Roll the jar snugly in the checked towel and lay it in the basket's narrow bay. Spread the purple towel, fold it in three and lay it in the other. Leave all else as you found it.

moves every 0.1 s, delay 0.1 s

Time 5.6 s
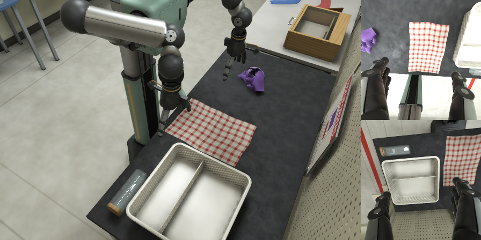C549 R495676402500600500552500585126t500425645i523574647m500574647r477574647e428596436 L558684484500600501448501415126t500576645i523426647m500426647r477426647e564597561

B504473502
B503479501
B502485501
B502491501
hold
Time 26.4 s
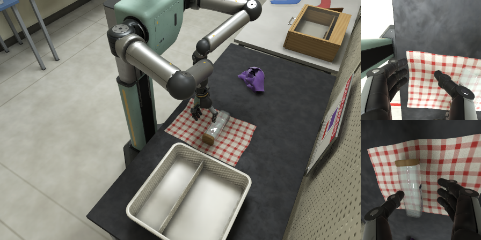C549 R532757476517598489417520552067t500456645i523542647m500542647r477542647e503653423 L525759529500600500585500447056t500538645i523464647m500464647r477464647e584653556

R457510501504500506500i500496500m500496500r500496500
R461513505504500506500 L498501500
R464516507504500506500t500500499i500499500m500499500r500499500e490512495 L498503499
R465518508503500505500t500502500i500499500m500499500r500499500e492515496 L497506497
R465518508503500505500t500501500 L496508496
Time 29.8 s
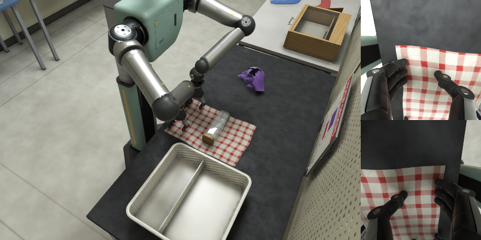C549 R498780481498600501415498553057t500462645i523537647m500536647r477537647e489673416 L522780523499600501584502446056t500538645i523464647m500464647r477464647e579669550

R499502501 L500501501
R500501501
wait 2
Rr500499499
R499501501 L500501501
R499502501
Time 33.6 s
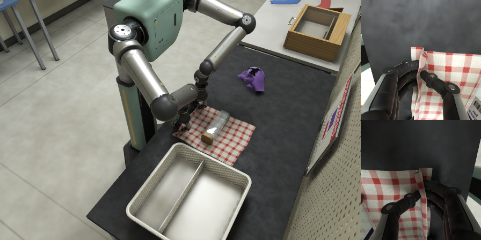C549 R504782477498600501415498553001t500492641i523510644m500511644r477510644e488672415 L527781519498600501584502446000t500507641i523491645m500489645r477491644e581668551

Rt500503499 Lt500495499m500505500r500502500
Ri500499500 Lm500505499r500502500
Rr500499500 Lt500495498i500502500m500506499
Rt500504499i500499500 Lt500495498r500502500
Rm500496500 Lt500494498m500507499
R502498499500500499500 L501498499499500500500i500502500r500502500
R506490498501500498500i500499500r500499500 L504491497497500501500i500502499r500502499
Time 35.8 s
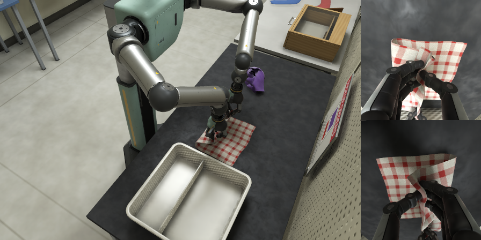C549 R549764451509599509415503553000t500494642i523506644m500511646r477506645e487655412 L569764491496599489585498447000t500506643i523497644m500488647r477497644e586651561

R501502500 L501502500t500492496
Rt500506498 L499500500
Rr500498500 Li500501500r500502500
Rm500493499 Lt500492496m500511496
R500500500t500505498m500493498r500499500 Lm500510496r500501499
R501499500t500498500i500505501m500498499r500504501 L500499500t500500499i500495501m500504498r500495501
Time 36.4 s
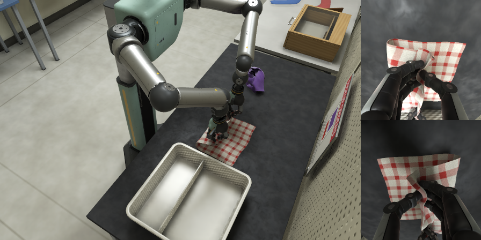C549 R549765451509599508415503553000t500494642i523505644m500512646r477506645e488656412 L570765490496599488585497447000t500505643i523498644m500488647r477497645e586653560

R502499500t500488502i500513502m500507500r500513501 L502499500t500512501i500485502m500494499r500485502
R503499499500501500500t500481502i500518502m500512500r500517501 L503499499t500519502i500481502m500488499r500481502
R504499498t500482502r500515501 L504500498t500519502i500483501m500487500r500483501
R505499498t500488501r500509501 L505500497t500513501m500491500
R505499498 L505499497499500500500
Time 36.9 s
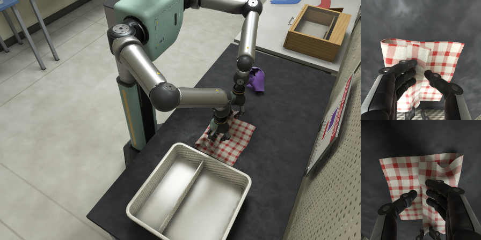C549 R551765450509599508416503554023t500480644i523520646m500521646r477520646e489656413 L572765489496599488585497447022t500519645i523481646m500480646r477481646e586653559

R505500497 L505499497m500499500
R506500496 L507500496t500501500
R508501496 L509502495
R511502494 L511503494
R512503493 L512503493
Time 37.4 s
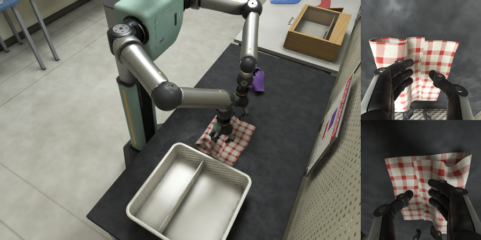C549 R555765447509599508416503554032t500474645i523524646m500524646r477524647e490656414 L576765487496599488585497447032t500526645i523477646m500476647r477476646e585653558

R512501493 L512499493
R507491494 L509486498e500490497
R501479496e501486499 L505472506
R495469501499500499500 L502466519
R491467508497500498500t500498500i500502500m500503500r500502500 L502467531
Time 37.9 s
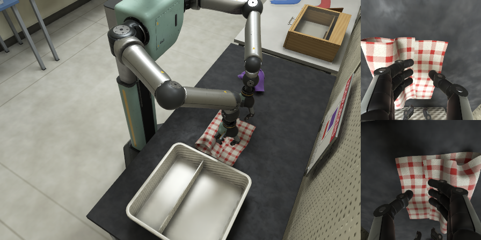C549 R560762444509599508416503554032t500474645i523524646m500524646r477524647e492654415 L581761485496599488585497447032t500526645i523476646m500476647r477476646e585649558

R491478517495500496500t500494500i500506500m500506500r500506500 L506476543
R494489524493501494500t500491500i500509500m500509500r500509500 L510483550
R496495527492501494500t500489500i500511500m500511500r500511500 L512488553
R496496528492500493500t500488500i500512500m500512500r500512500 L512487553
R495495528493500493500t500487500i500512500m500512500r500512500 L510487552
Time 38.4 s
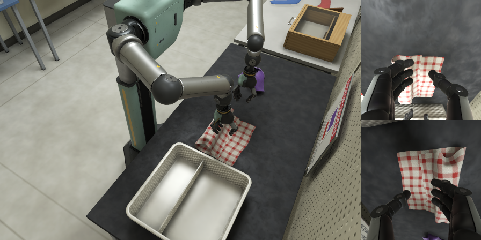C549 R557752453517598499417515554047t500467645i523532647m500532647r477532647e491648414 L585748507496599487585496447032t500526645i523476646m500476647r477476646e590640582

R494495527493501493500t500487500i500512500m500512500r500512500 L509488549e496492546
R495496527492501493500t500487500i500512500m500512500r500512500 L507490538e495493535
R495497526492501494500t500487500i500512500m500512500r500512500 L504493524e496496520
R495497525493500494500t500487500i500512500m500512500r500512500 L502496511
R495499523494500494500t500489500i500510500m500510500r500510500
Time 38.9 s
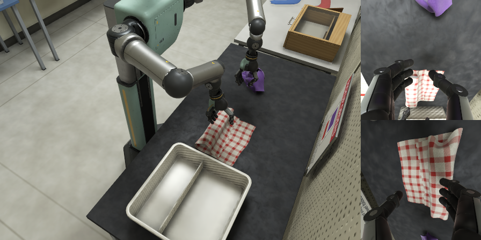C549 R555750468530594485421533551082t500450645i523549647m500549647r477549647e501648422 L590743530496599487585496447032t500526645i523476646m500476647r477476646e588636604

R494503519495501495500e523500524
R494506514496501497500e521497523
R494510508e514497516
R494512504e508501508
R495511502
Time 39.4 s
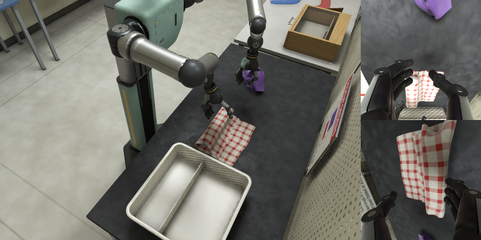C549 R552752477536590477424543548101t500440645i523559647m500559647r477559647e512648433 L591743531496599487585497447032t500526645i523476646m500476647r477476646e588636605

R497507501
hold
hold
hold
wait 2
R497499499
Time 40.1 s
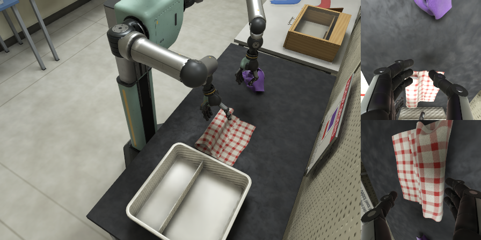C549 R551756477536590477424543549102t500439645i523559647m500559647r477559647e513649435 L590743531496599487585497447032t500526645i523476646m500476647r477476646e588636605

hold
hold
R499502500
R497512501499499499500
R495523502
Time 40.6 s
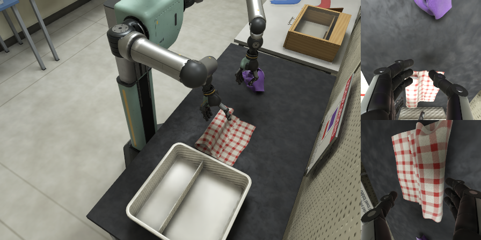C549 R551757477536590477424543548102t500439645i523559647m500559647r477559647e513650434 L590743531496599487585497447032t500526645i523476646m500476647r477476646e588636605

R496525501
R500521499
R506511495
R511500492
R513490491
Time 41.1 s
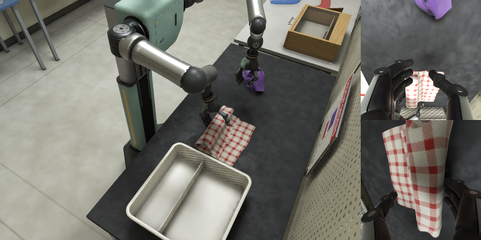C549 R552767476537590476424544547102t500439645i523559647m500559647r477559647e513658435 L590743531496599487585497447032t500526645i523476646m500476647r477476646e588636605

R514484490
R515483489e497485494
R517483488e497485495
R519486488e497489495
R521488487e496491496 Le500500498
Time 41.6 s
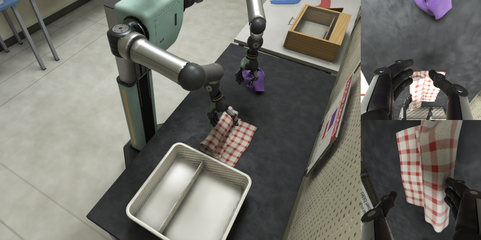C549 R561759470537590476424544547103t500439645i523560647m500559647r477560647e511651432 L590743531496599487585497447032t500526645i523476646m500476647r477476646e588636605

R520493486e498495498
R521495486r500499500
R520496487
R515497490
R503495497
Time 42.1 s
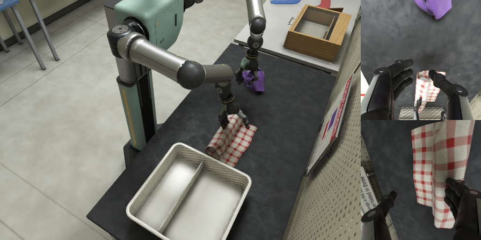C549 R573756463537590476424544547102t500439645i523559647m500559647r477559647e510648431 L590743531496599487585497447032t500526645i523476646m500476647r477476646e588636605

R491492505
R485495508
R484500509
R483502509
R485502508
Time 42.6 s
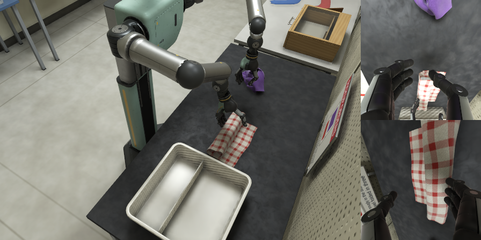C549 R568755466537590476424544547103t500439645i523559647m500559647r477559647e510648431 L590743531496599487585497447032t500526645i523476646m500476647r477476646e588636605

R491501505
hold
hold
hold
hold
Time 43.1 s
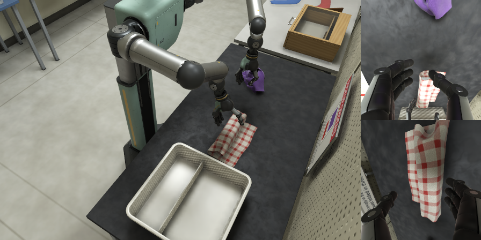C549 R566755468537590476424544547103t500439645i523559647m500559647r477559647e510648431 L590743531496599487585497447032t500526645i523476646m500476647r477476646e588636605

hold
hold
hold
hold
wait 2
R498513500501500500500
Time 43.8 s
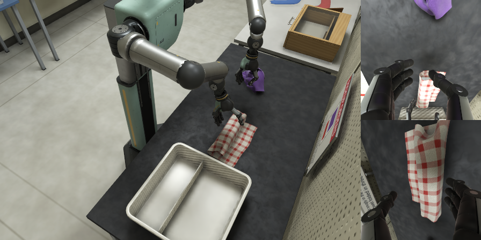C549 R566755468537590476424544547103t500439645i523559647m500559647r477559647e510648431 L590743531496599487585497447032t500526645i523476646m500476647r477476646e588636605

R497526501e502517502
R498528500e503518503
R501521498e502513502
R505511495
R510500493 L498499500
